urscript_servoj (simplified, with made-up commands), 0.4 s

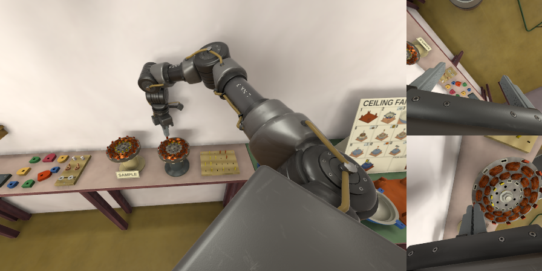R joints 101 29 -119 69 -71 17 52, 624 -338 184, -1 0 -100, -98 21 0, 2. L joints 139 11 -138 67 -81 56 130, 583 246 498, 0 0 -100, 0 100 0, 110. Torso joints 791. Base. Head -46 43. Camera 108 -60 692, 51 -53 -68, -72 -69 0
right: servoj([1.7678, 0.5129, -2.0797, 1.2097, -1.2475, 0.3049, 0.9125])
right: rq_move(251)
left: servoj([2.4186, 0.1837, -2.4044, 1.1762, -1.4190, 0.9857, 2.2701])
left: rq_move(0)
set_torso([0.791])
set_base([0.000, 0.000, 0.0000])
set_head([-0.8042, 0.7518])

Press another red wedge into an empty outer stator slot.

right: servoj([1.7422, 0.4789, -2.0982, 1.1312, -1.2576, 0.3586, 0.8684])
right: rq_move(249)
set_base([0.000, 0.000, -0.0002])
